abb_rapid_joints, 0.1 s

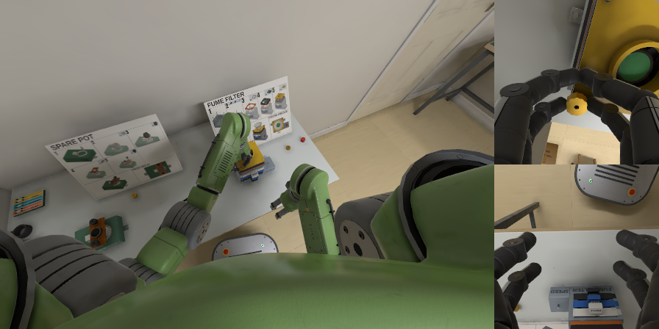R joints -3 -51 34 130 119 149 17, 233 -190 179, 0 0 -100, -26 97 0, 79, tips 18 -48 147, 18 47 146, -18 48 147, -18 -48 147. L joints -32 -7 56 55 131 133 -79, 448 -33 160, -1 1 -100, 46 -89 -1, 0, tips 19 8 143, 18 -4 142, -18 -17 146, -18 18 147. Torso joints 814. Base. Camera 94 -11 860, 44 -7 -89, -17 -99 0
T_ROB_R: MoveAbsJ [-2.8,-50.8,34.1,130.2,119.0,149.2,16.8], vmax, fine, tool0;
T_ROB_R: g_MoveTo 79.2;
T_ROB_R: Set_thumb [18.4,-47.8,146.9];
T_ROB_R: Set_index [18.4,47.4,146.4];
T_ROB_R: Set_middle [-18.4,48.4,147.0];
T_ROB_R: Set_ring [-18.4,-48.1,146.7];
T_ROB_L: MoveAbsJ [-32.3,-7.0,56.2,55.3,130.9,132.7,-79.4], vmax, fine, tool0;
T_ROB_L: g_MoveTo 0.0;
T_ROB_L: Set_thumb [18.5,8.2,143.1];
T_ROB_L: Set_index [18.4,-4.0,141.9];
T_ROB_L: Set_middle [-18.4,-16.9,146.1];
T_ROB_L: Set_ring [-18.4,17.9,146.5];
Set_torso [813.7];
Set_base [0.0,0.0,0.0];

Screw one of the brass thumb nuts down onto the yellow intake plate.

T_ROB_R: MoveAbsJ [-2.8,-50.8,34.0,130.2,119.0,149.1,16.8], vmax, fine, tool0;
T_ROB_R: g_MoveTo 79.6;
T_ROB_R: Set_thumb [18.4,-47.7,146.9];
T_ROB_R: Set_index [18.4,47.8,146.3];
T_ROB_R: Set_middle [-18.4,48.3,147.1];
T_ROB_R: Set_ring [-18.4,-47.7,146.7];
T_ROB_L: MoveAbsJ [-32.4,-7.6,56.4,55.9,131.6,132.0,-81.4], vmax, fine, tool0;
T_ROB_L: g_MoveTo 9.2;
T_ROB_L: Set_thumb [18.5,14.0,145.1];
T_ROB_L: Set_index [18.4,-12.0,144.8];
T_ROB_L: Set_middle [-18.4,-13.4,145.2];
T_ROB_L: Set_ring [-18.4,11.9,144.5];
Set_base [0.1,0.0,0.0];
